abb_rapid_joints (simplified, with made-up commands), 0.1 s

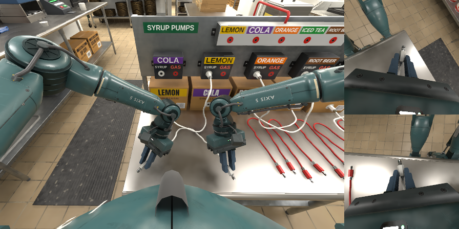R joints 99 32 -127 105 -63 81 43, 310 -187 65, -54 -17 -82, -29 96 -1, 16. L joints 97 6 -128 91 -61 84 29, 333 93 49, -44 40 -81, 67 74 0, 16. Torso joints 352. Base. Head 0 46. Camera 110 0 522, 70 0 -72, 0 -100 0
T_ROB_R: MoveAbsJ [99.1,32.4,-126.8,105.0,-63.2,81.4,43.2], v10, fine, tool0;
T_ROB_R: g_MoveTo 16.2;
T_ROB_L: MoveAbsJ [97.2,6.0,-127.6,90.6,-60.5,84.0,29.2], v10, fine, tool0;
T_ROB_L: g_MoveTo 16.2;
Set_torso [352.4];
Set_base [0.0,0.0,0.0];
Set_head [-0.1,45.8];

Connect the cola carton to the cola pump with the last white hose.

T_ROB_R: MoveAbsJ [103.7,34.6,-127.1,107.3,-67.4,88.7,30.8], v300, fine, tool0;
T_ROB_R: g_MoveTo 0.1;
T_ROB_L: MoveAbsJ [103.1,7.5,-125.6,96.2,-62.0,88.1,23.8], v300, fine, tool0;
T_ROB_L: g_MoveTo 0.2;
Set_base [0.0,-0.2,0.0];
Set_head [-0.2,45.7];
